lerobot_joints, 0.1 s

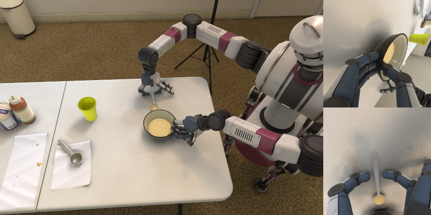R joints 146 102 67 105 93 86 43, 489 -557 1, 5 14 -99, -78 62 5, 25, tips 0 -24 128, 23 103 129, 0 19 131, -23 102 129. L joints 133 -10 74 83 75 34 37, 605 -310 57, 24 -66 -71, 24 -67 70, 2, tips 0 12 145, 23 -5 145, 0 -8 146, -23 -7 146. Torso joints 31. Camera 1088 12 967, -47 -39 -79, -66 75 2
{"right_j1.pos": 146.2, "right_j2.pos": 101.6, "right_j3.pos": 67.1, "right_j4.pos": 104.9, "right_j5.pos": 93.3, "right_j6.pos": 86.1, "right_j7.pos": 42.8, "right_grip.pos": 20, "right_thumb_x.pos": 0.0, "right_thumb_y.pos": -23.8, "right_thumb_z.pos": 128.5, "right_index_x.pos": 23.0, "right_index_y.pos": 102.8, "right_index_z.pos": 129.0, "right_middle_x.pos": 0.0, "right_middle_y.pos": 19.3, "right_middle_z.pos": 130.9, "right_ring_x.pos": -23.0, "right_ring_y.pos": 102.4, "right_ring_z.pos": 129.3, "left_j1.pos": 132.9, "left_j2.pos": -10.4, "left_j3.pos": 74.4, "left_j4.pos": 82.8, "left_j5.pos": 74.6, "left_j6.pos": 34.2, "left_j7.pos": 36.8, "left_grip.pos": 2, "left_thumb_x.pos": 0.0, "left_thumb_y.pos": 11.7, "left_thumb_z.pos": 144.8, "left_index_x.pos": 23.0, "left_index_y.pos": -4.8, "left_index_z.pos": 145.0, "left_middle_x.pos": 0.0, "left_middle_y.pos": -8.2, "left_middle_z.pos": 146.1, "left_ring_x.pos": -23.0, "left_ring_y.pos": -6.6, "left_ring_z.pos": 146.2, "t1.pos": 30.5}

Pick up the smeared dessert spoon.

{"right_j1.pos": 145.8, "right_j2.pos": 101.6, "right_j3.pos": 66.3, "right_j4.pos": 105.1, "right_j5.pos": 93.3, "right_j6.pos": 85.3, "right_j7.pos": 42.9, "right_grip.pos": 15, "right_thumb_x.pos": 0.0, "right_thumb_y.pos": -20.3, "right_thumb_z.pos": 130.0, "right_index_x.pos": 23.0, "right_index_y.pos": 102.9, "right_index_z.pos": 129.4, "right_middle_x.pos": 0.0, "right_middle_y.pos": 14.3, "right_middle_z.pos": 130.9, "right_ring_x.pos": -23.0, "right_ring_y.pos": 101.8, "right_ring_z.pos": 129.6, "left_j1.pos": 133.0, "left_j2.pos": -10.4, "left_j3.pos": 74.5, "left_j4.pos": 82.9, "left_j5.pos": 74.3, "left_j6.pos": 34.1, "left_j7.pos": 37.0, "left_grip.pos": 0, "left_thumb_x.pos": 0.0, "left_thumb_y.pos": -1.5, "left_thumb_z.pos": 139.3, "left_index_x.pos": 23.0, "left_index_y.pos": 0.6, "left_index_z.pos": 142.6, "left_middle_x.pos": 0.0, "left_middle_y.pos": 3.7, "left_middle_z.pos": 140.3, "left_ring_x.pos": -23.0, "left_ring_y.pos": -0.5, "left_ring_z.pos": 143.8, "t1.pos": 29.7}
